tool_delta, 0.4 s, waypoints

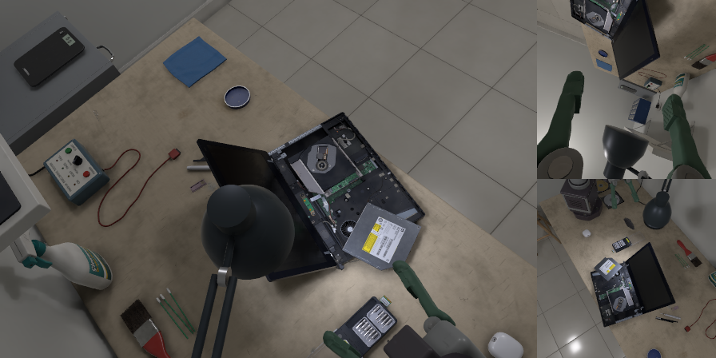R 38 464 49, -39 68 61, -75 15 -65, 99. Camera 1590, -16 89 43, 99 17 0

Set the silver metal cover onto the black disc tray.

R531478539491510528427
